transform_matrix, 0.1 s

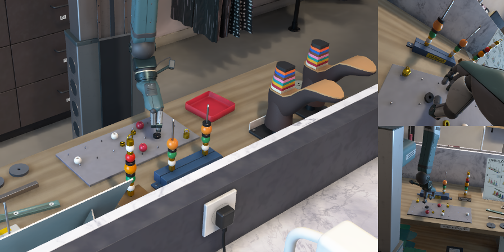R 464 -90 41, 2 6 -100, 94 -33 0, 20, tips 17 23 106, 17 71 107, 6 44 74. Base. Camera 1838 -828 1048, -72 44 -54, 50 86 4
matrix: 0.332 0.943 0.018 0.464 0.941 -0.333 0.055 -0.090 0.058 -0.002 -0.998 0.041; gripper: 0.020; thumb: 0.017 0.023 0.106; index: 0.017 0.071 0.107; middle: 0.006 0.044 0.074
base: 0.000 0.000 0.000

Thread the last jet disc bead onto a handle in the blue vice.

matrix: 0.334 0.942 0.015 0.457 0.941 -0.335 0.051 -0.093 0.054 -0.003 -0.999 0.038; gripper: 0.019; index: 0.017 0.070 0.107
